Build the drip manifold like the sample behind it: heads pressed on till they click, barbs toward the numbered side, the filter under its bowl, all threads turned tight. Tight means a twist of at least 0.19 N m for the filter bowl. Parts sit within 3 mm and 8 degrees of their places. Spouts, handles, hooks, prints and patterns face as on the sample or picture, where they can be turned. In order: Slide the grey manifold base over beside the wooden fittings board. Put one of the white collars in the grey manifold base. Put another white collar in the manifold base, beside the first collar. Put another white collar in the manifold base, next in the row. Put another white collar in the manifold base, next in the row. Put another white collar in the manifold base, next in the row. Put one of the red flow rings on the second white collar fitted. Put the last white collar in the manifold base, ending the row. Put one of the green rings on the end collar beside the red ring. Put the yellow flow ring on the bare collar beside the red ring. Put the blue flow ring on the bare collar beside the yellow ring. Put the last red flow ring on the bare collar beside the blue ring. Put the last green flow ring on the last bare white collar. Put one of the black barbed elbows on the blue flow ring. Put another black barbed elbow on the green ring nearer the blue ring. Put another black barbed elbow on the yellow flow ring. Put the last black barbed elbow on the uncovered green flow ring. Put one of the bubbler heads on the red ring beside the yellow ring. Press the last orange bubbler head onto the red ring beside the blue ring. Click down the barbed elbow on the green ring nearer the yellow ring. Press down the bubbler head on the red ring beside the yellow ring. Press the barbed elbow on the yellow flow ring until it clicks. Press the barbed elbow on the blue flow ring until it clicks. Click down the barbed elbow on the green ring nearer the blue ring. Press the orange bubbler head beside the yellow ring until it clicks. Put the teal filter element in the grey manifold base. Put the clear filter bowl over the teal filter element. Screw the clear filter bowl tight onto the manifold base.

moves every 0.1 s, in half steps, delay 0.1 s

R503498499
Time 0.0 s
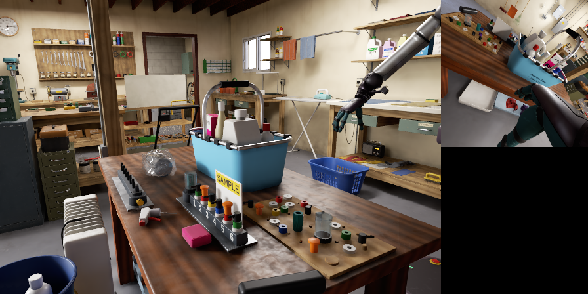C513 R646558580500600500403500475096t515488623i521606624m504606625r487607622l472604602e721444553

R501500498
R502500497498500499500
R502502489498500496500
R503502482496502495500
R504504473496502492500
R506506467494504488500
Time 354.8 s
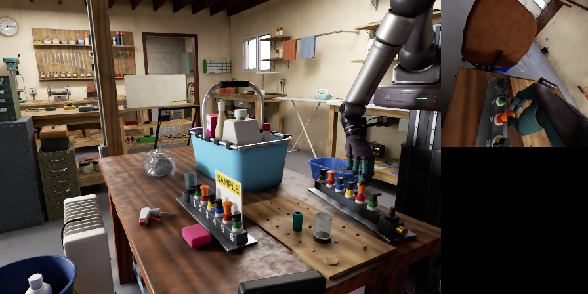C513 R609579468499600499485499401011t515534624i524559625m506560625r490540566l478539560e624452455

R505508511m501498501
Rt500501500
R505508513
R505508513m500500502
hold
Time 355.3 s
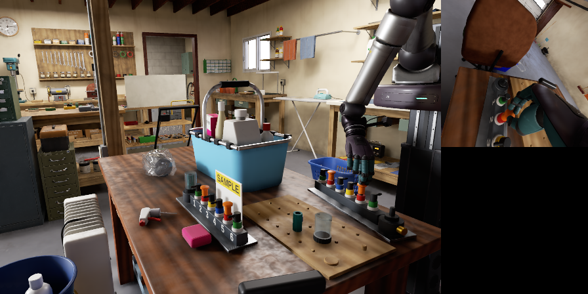C513 R609579468499600499485499401009t515534624i524559625m507557624r490540566l478539560e623452455

R504506508m500505503
Rm500505504
Rm500506504
Rm500507504
hold
Rm500508504
hold
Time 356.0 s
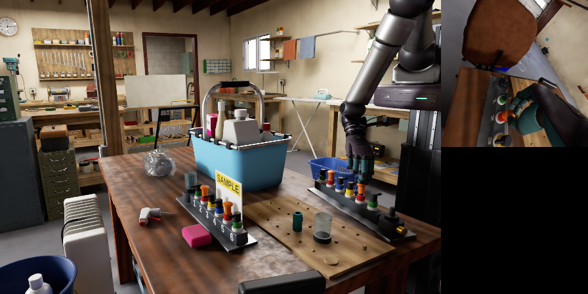C513 R609578469500600500485500401008t515535624i524559625m506556624r490540566l478539560e623452455

R502506504t500488500i500512500m500522504
R501502503t500482500i500518500m500532503
R500498500m500533502
R500494500m500511499
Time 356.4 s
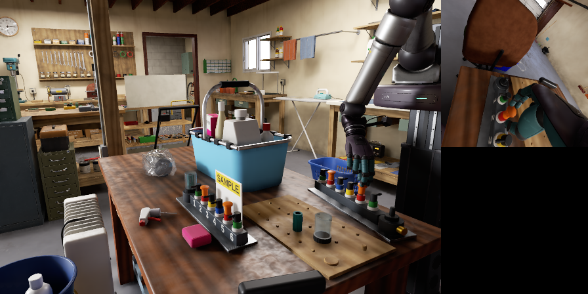C513 R609579470500600500485500401040t515522625i524573626m506581627r490540566l478539560e623452455

R500490500m500494498
R501492503m500489499
hold
Rm500496500
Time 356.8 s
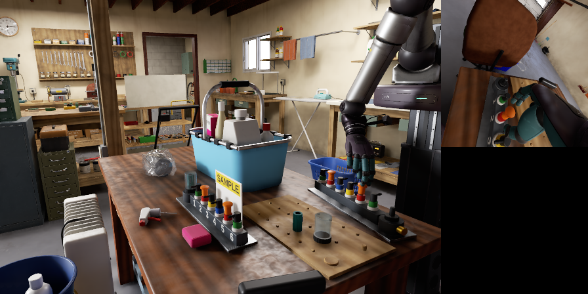C513 R609578469500600500485500401047t515517624i524577625m506579626r490540566l478539560e624451455

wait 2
R502502501
R502504501
R501508503
R501510503
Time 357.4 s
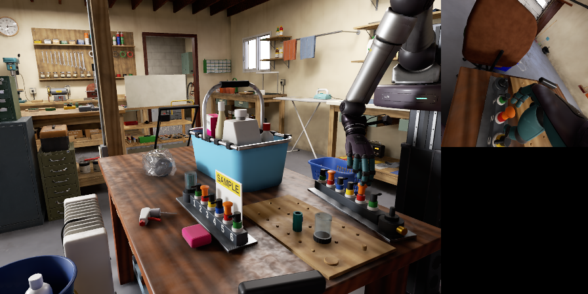C513 R609578469500600500485500401046t515516624i524577625m506577625r490540566l478539560e624451455

R501512503
R499512502
R499510502
hold
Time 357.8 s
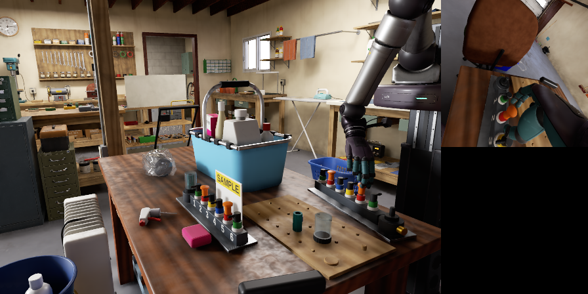C513 R609580469500600500485500401046t515516624i524577625m506577625r490540566l478539560e623453455

R501504503
hold
hold
hold
